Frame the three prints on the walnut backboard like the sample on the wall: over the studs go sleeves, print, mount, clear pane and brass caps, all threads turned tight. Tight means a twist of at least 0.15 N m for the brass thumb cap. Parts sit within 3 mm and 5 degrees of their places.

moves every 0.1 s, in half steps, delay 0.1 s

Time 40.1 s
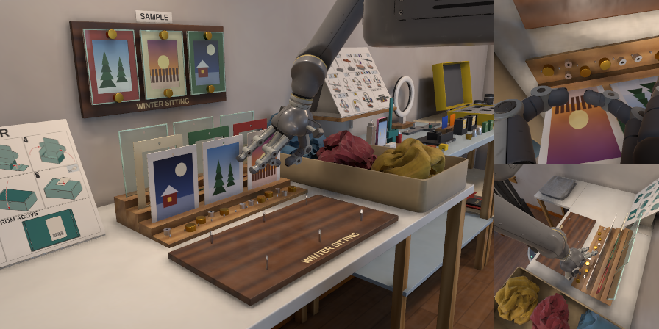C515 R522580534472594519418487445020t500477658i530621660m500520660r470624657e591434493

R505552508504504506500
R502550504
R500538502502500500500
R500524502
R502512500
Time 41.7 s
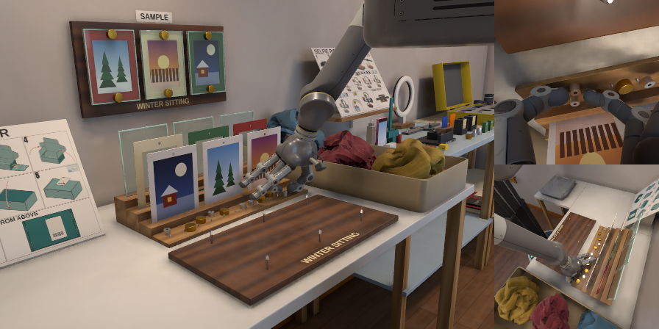C515 R523599535470593521417485446020t500477658i530625657m500520660r470624657e593452495

hold
Rt500504500m500496500
Rt500505500
Rt500505500m500496500
Rt500504500m500496500
Rt500503500m500496500
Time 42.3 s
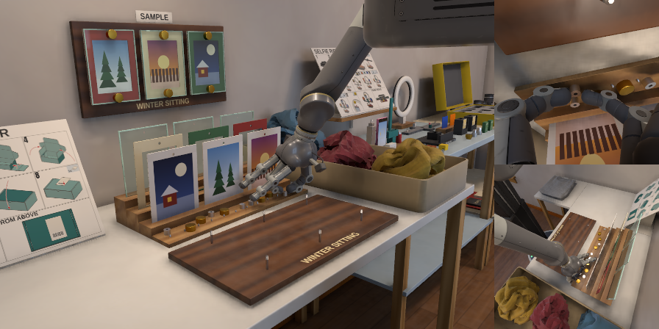C515 R523598535470593521417486446011t500482658i530625657m500516660r470624657e593452495

Rt500503500m500496500
Rt500499500m500499500
Rt500501498i500496503m500497498r500497503
Ri500493506r500493506
R500496500t500503498i500493506m500496498
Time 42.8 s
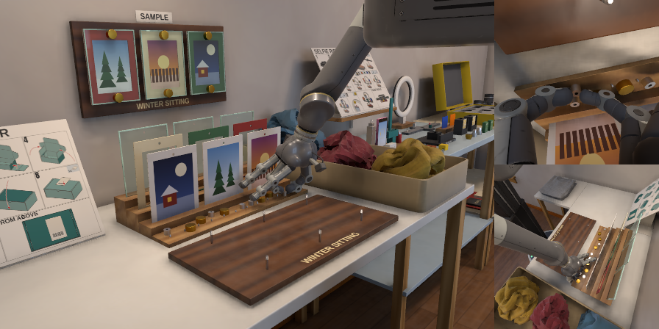C515 R523598535470593521417486446008t500482658i530623658m500514660r470624658e593452495

R500488500t500503499i500492506r500492506
R502470500t500502500i500492506m500497499r500492506
R504452496i500492506r500493505
R513448481r500495504
R527454462i500497502
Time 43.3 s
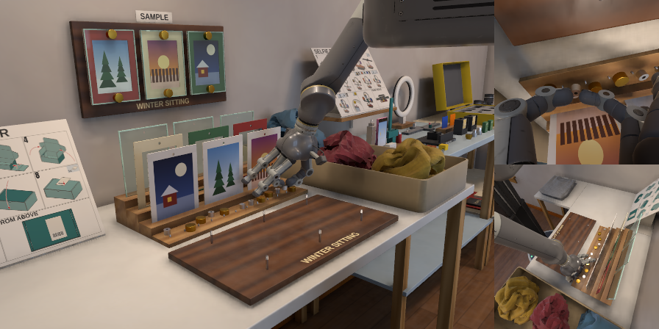C515 R524590534470593521417486446008t500483658i530612667m500514660r470612667e596443494

R545472439
R556488424r500501499
R562498416r500503498
R562498414r500502498
R560498414i500499500r500499500
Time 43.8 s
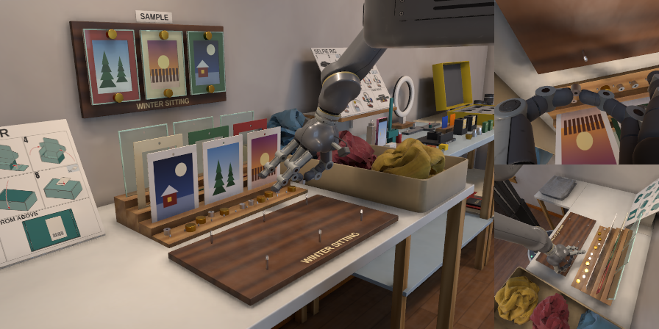C515 R538585515470593521417486446008t500483658i530609669m500514660r470613667e620443485

R563500412i500500499r500500499
R565500412500500498500t500502499i500501500r500498501
R562498414i500501500m500497499r500498501
R560498418t500503499i500498501m500496499r500496503
R556500426t500503498i500497502m500496498r500495503
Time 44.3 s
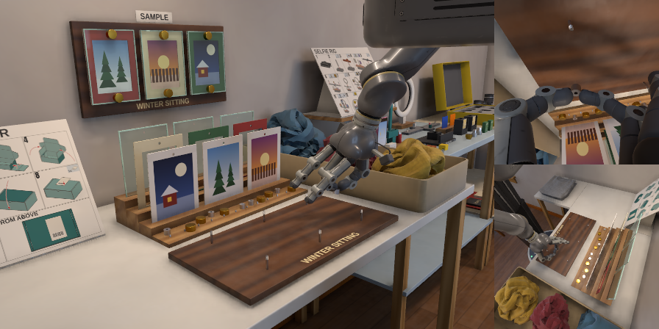C515 R556584491470593522417486445007t500483658i530610668m500513660r470610668e643445469

R540500445i500496502r500495503
R524500468498500498500i500496502m500495498
R511500487t500503499m500496498
Rt500502499i500501500r500501500
R502500500498500500500i500504498r500503498
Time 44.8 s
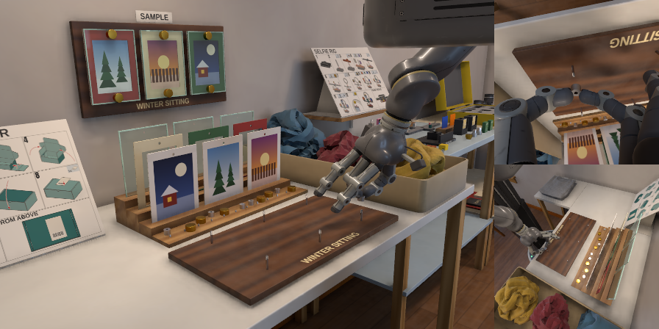C515 R564584481471593522417487446007t500483658i530604671m500514660r470605671e649445462

Ri500504498r500504498
Ri500503498r500503498
hold
hold
R500512500500498498500e502516500
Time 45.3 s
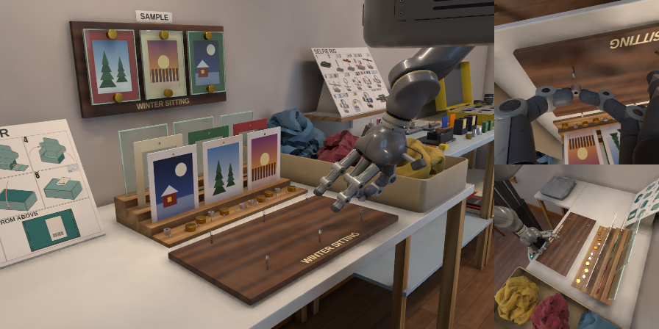C515 R564584481471593521417486446007t500483658i530609669m500514660r470609669e648444462

R500522500e504526500
R500516500e504516500
Re500502502
R500500498500498500500
hold
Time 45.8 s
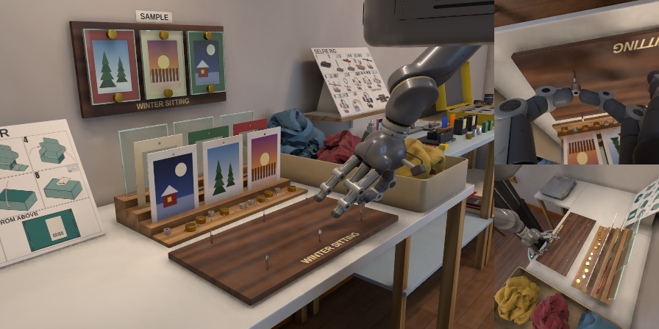C515 R564587481471594520418487444007t500483658i530609669m500514660r470609669e649448463

R500500500500500500500
hold
R498498500
R498494500
R500492500
R500490500
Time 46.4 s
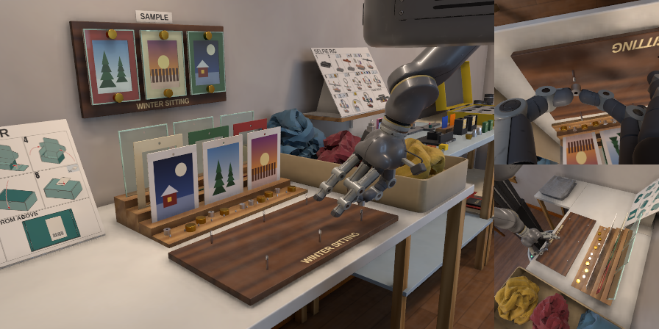C515 R564586481471594520418487444007t500483658i530609669m500514660r470609669e649447463

R500486500
R500488500
R500492500
R498494500
hold
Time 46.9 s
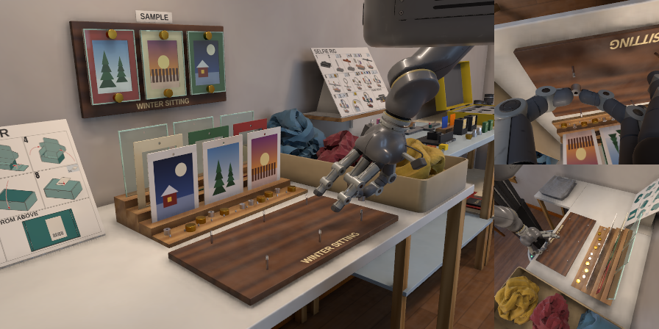C515 R564583481472594520418487444007t500483658i530609669m500514660r470609669e648444463

hold
hold
R502510498
R502518498500498500500
R502524500e506528496
R502526502500498498500e506528498
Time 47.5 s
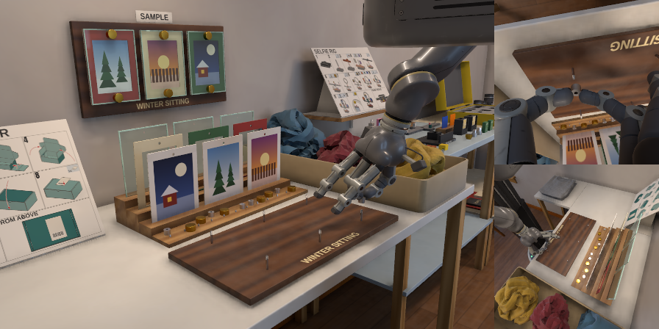C515 R564586480471594520418487444007t500483658i530609669m500514660r470609669e649448462

R500524500e502524502
R500522500e504520500
R498524502e502526500
R500524502498500500500e502528498
R500522502e504522496
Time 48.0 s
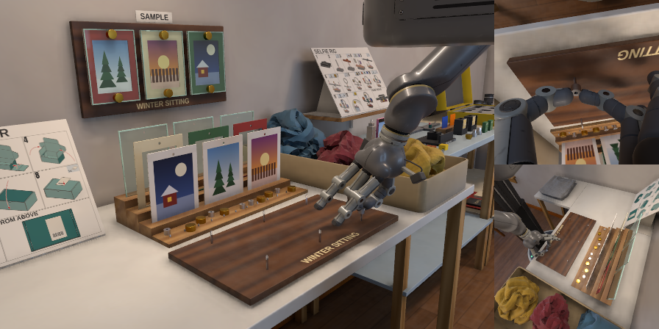C515 R564593481472594520419488443007t500483658i530609669m500514660r470609669e649455462

R500516502e502516502
R500510500
hold
hold
hold
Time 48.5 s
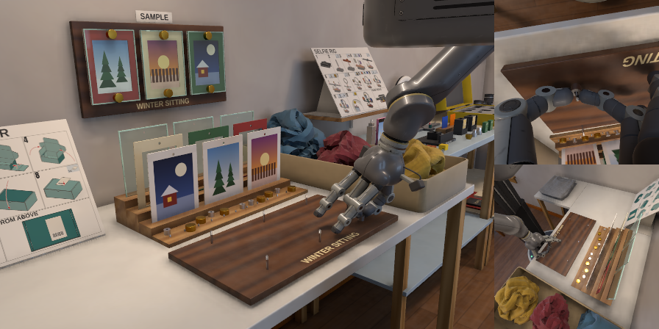C515 R564596481472594519419487443007t500483658i530609669m500514660r470609669e649457462

hold
Rt500501499i500501499m500497498r500501499
R500502500t500501500i500501500m500499500r500501500
Rt500499500i500500501m500501500r500500501
Rt500498500i500499501m500502500r500499501
Rt500496500m500504500
Rt500495500i500501498m500506500r500505496
Ri500508495r500511492
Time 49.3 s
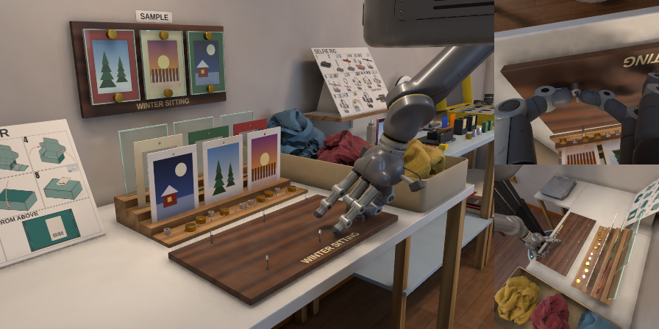C515 R564596481472594519419487443012t500481658i530605672m500516660r470609669e649458462

Ri500517488r500512491
R500496500i500517487r500510492
R500488498i500511491
R500474496i500507494r500504497
R498452498496498496500
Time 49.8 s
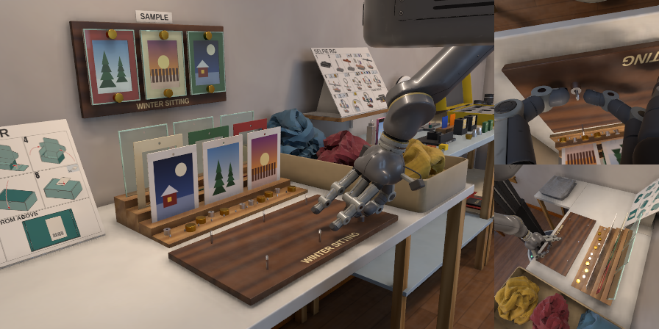C515 R564594481472594519419487443019t500478658i530621660m500520660r470623659e650455462

R498432500492498493500r500501499
R496422502491496491500i500501499
R498424502491496489500r500502498
R498442502493498491500
R500464500496498496500
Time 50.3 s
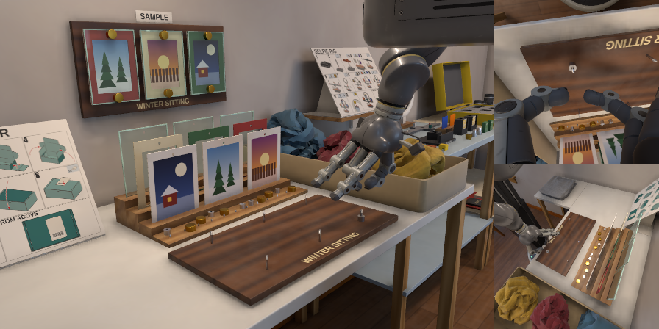C515 R564575481479597512419490442019t500477658i530623659m500520660r470623659e637427469

R500484500i500502498
hold
hold
hold
Ri500503497
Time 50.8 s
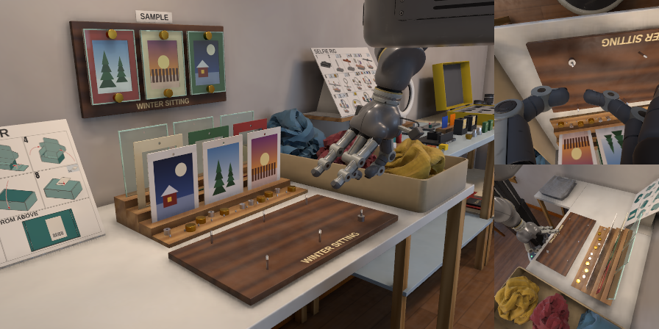C515 R564572481479597511420490442019t500477658i530623659m500520660r470623659e635424469

hold
R498500500498500498500
R498502498
R498504498498498498500
R498506498496498498500
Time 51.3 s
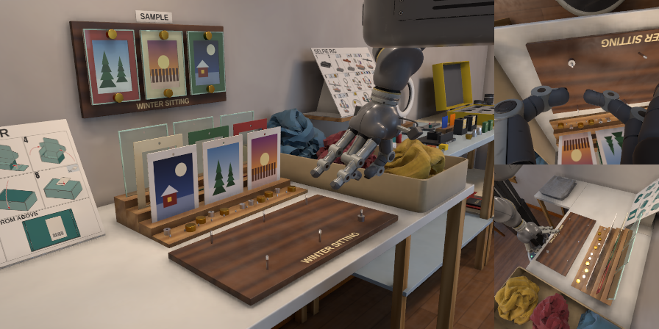C515 R564573480481598510420490441019t500477658i530622659m500520660r470623659e633424471

R496506498494498496500
R494508498494496496500
R494508498494496496500
R494508498494496494500e470500520
R492510497494496494500e466500522
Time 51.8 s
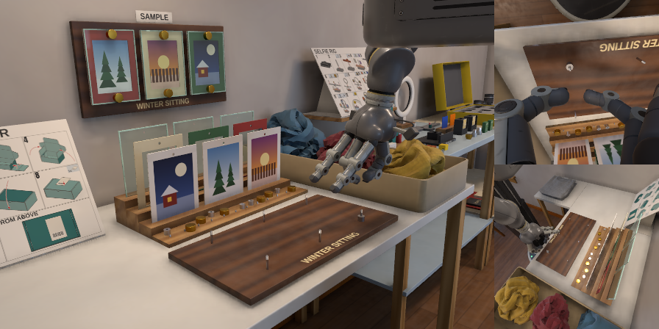C515 R563575480485599504421491439019t500477658i530622659m500520660r470623659e625423476

R490510497494496494500e458498525
R490508499493496491500e454494525
R488508501493496491500e450494524
R486508501492494493500e446494524
R484508501493494491500e438494526
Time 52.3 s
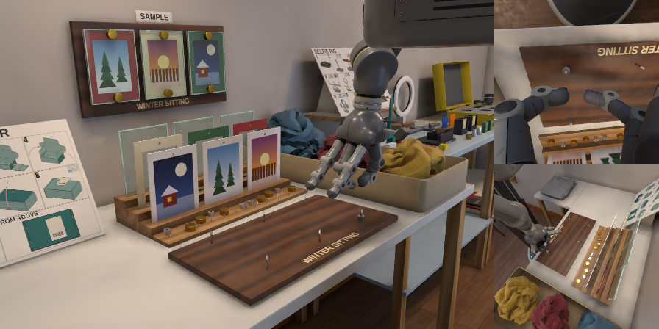C515 R560578479492600497423492436019t500477658i530622659m500520660r470623659e613422482

R480508501495496492500e436494523
R478506502495496492500e434494521
R476504504495494492500e432494519
R474504504495494492500e427494517
R469504506495496492500e425494513
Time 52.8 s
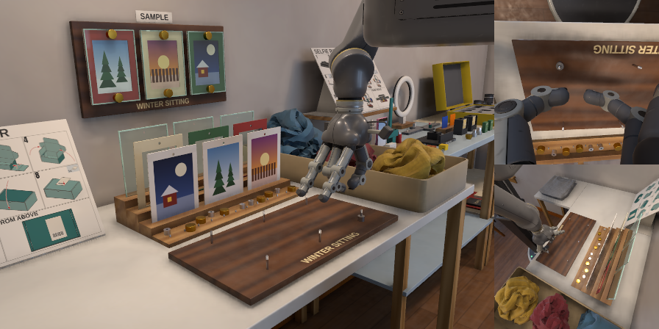C515 R554580480500600492426495433019t500477658i530622659m500520660r470623659e594420488

R463502507496496494500e425494509
R462502505496496494500e423494506
R457500507498494494500e422492502
R453500507498494494500e422496500
R449498506498496496500e424496496
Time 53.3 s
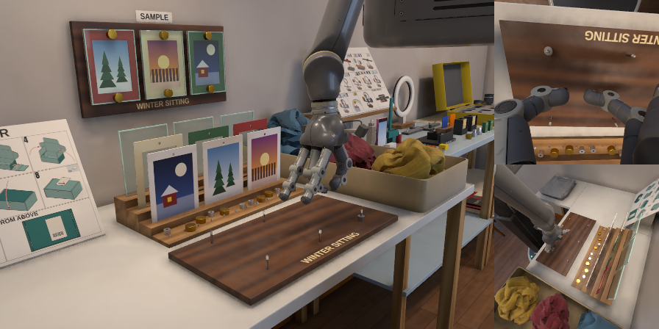C515 R542580482506599490429497430019t500477658i530622659m500520660r470623659e572419489

R448498504500496496500e422492490
R444496504500496498500e421492486
R440496504500496498500e421490482
R436496503502496500500e425494480
R434494501502496500500e430494477
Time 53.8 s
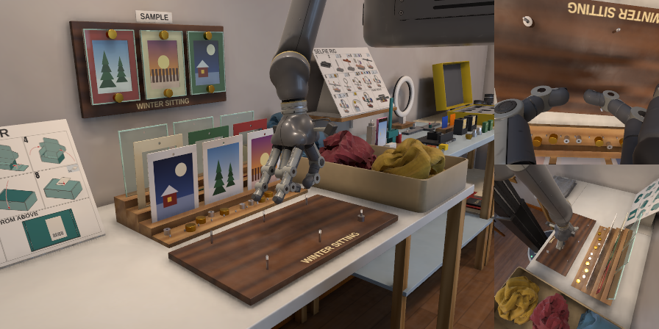C515 R526579483509599490432499427019t500477658i530622659m500520660r470623659e551417485

R434492499502496500500e432492473
R432494497504496502500e434494471
R430492495504496504500e438492469
R430492493502496502500e442494470
R430492491502496502500e444494468
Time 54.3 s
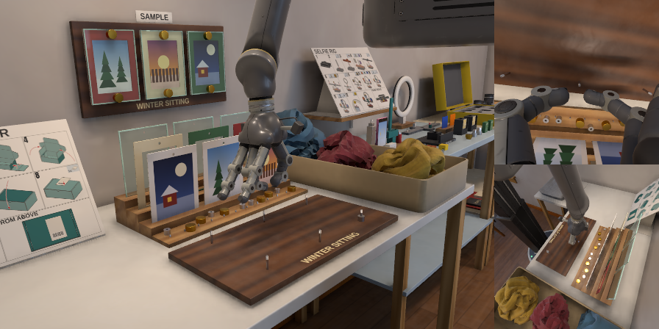C515 R507577482507599493434499425019t500477658i530622659m500520660r470623659e533415477

R433490489504496504500e448494466
R435490489504496506500e452492464
R437490485504496506500e456494467
R439490486504496504500e460496467
R441490486502496504500e464496469
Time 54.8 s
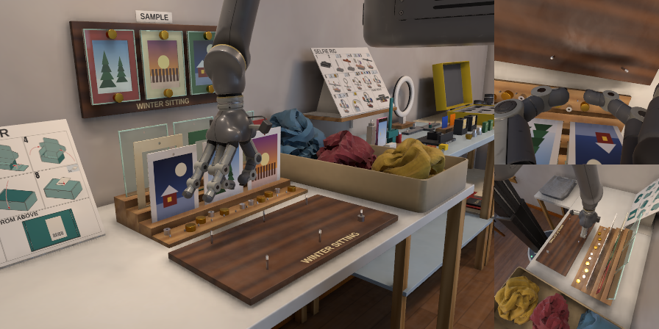C515 R488575478503600496437499422019t500477658i530622659m500520660r470623659e520414467

R447492484502496506500e470496472
R451492486502496506500e472496472
R457492485502498504500
R461492485502498504500
R467492488502498504500e483496481
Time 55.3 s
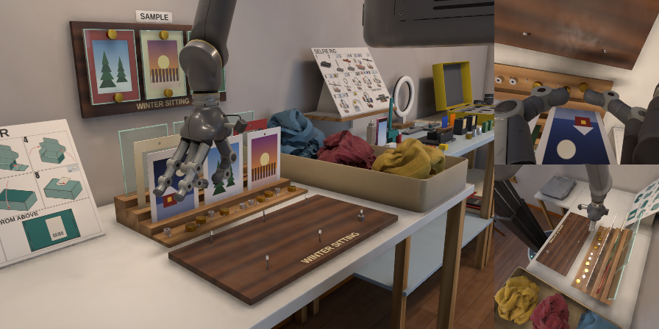C515 R475572474499600497440497420019t500477658i530622659m500520660r470623659e513413460

R473492490502498504500e483496481
R477496492e489496485
R484498495e493500491
R490498495500500502500e496498494
hold
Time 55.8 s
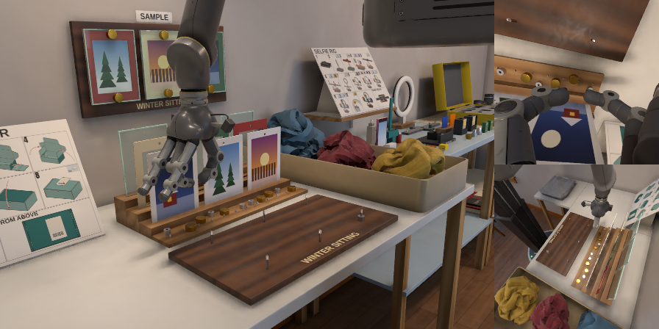C515 R469571472497600498441497420019t500477658i530622659m500520660r470623659e510412456

hold
hold
R492504499502498504500
R482510499505498508500
R468518498511498513500
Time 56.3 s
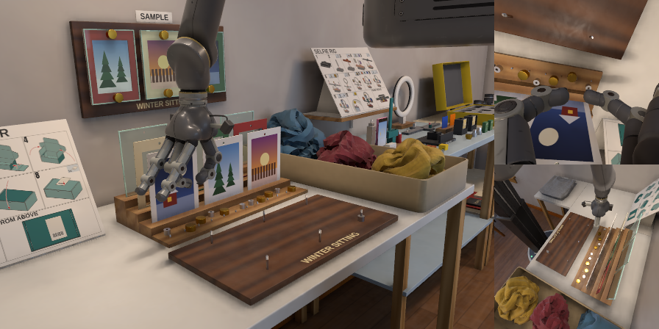C515 R467572472493600500441496419019t500477658i530622659m500520660r470623659e509413456

R454526499515498519500
R446532498516496521500
R446538500515496519500
R454544499511498513500
R466548500507498509500
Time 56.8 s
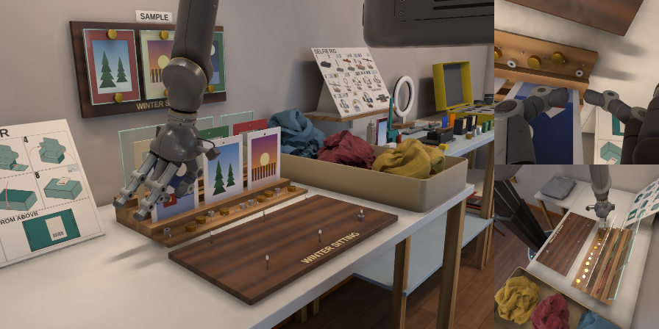C515 R453582471478597511444497417019t500477658i530622659m500520660r470623659e498422447

R482548501
R494546502
R500534502
R502522500
hold
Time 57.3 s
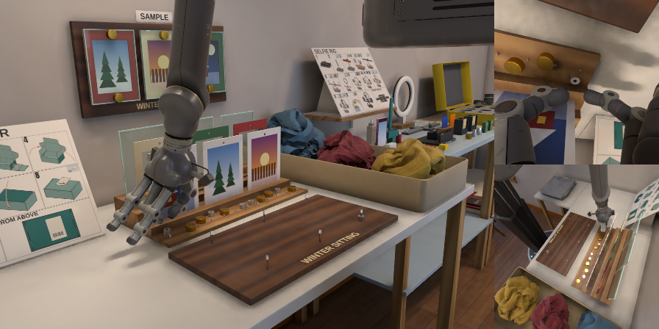C515 R451592471476596513445497417019t500477658i530622659m500520660r470623659e494432447

hold
R500500500
hold
hold
R500504500
R502512500
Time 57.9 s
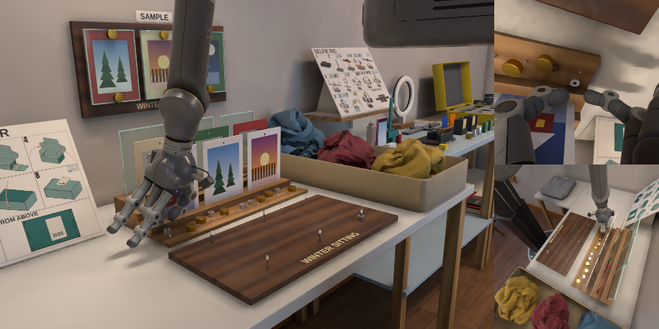C515 R451593471476596513445497417019t500477658i530622659m500520660r470623659e494433447

R502520502500502500500
R502522502
R500520500
R500514500
hold
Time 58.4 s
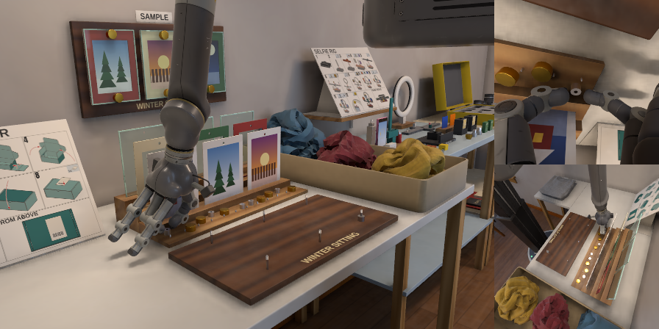C515 R451598472476596513444497417019t500477658i530622659m500520660r470623659e493437447

hold
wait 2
Rt500505500i500502498m500495500r500502498
hold
Rt500505500m500495500
Rt500504500i500503497m500495500
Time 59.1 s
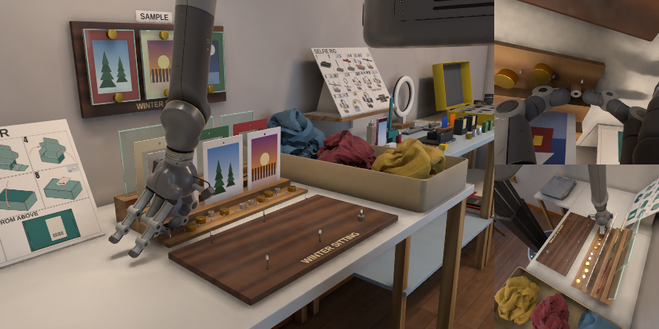C515 R451598472476596513444497417012t500481658i530621660m500516660r470622659e493437447

Rt500503500m500495500
Rt500499499m500498499
Rt500501498i500501499m500496497r500500499
R500502500i500497502r500496503
R500498500t500503498i500495504m500496498r500495504
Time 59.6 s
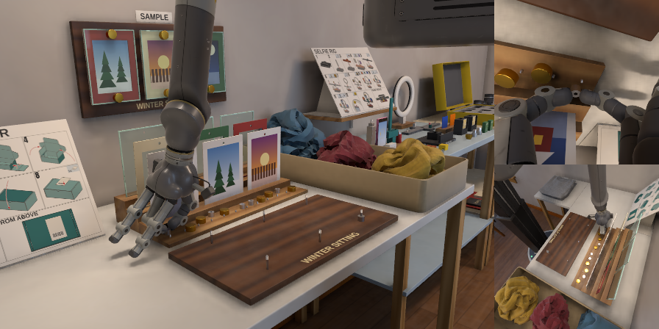C515 R451598472476596513444497417009t500482658i530620661m500514660r470620661e493437447

R500494500i500496503r500496503
R500482500i500498501
R500466500r500499500
R506452494t500503499i500501499
R517448485
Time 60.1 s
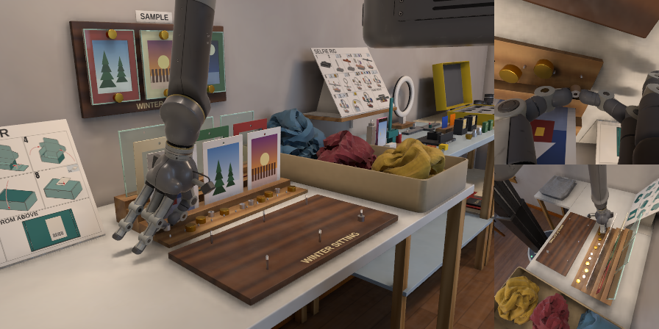C515 R451593471476596513444497417009t500482658i530608670m500514660r470609670e494431446

R534460470
R554476454498500502500
R567490441
R575496437498498502500
R577498435e499488488
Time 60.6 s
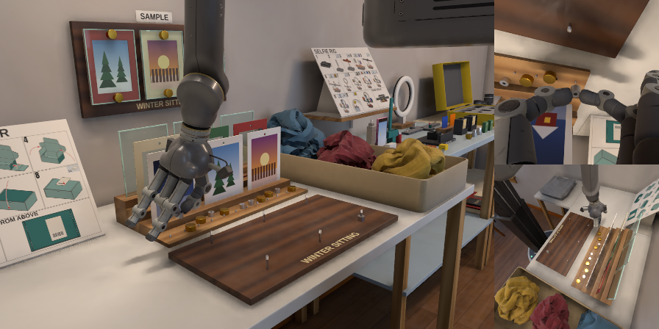C515 R465585460474596512444495417009t500482658i530608670m500514660r470606671e494421440

R575498435496500502500e499492492
R577500437496500502500e495498490
R577500435496498502500
R575500433496498502500
R575500435496498502500
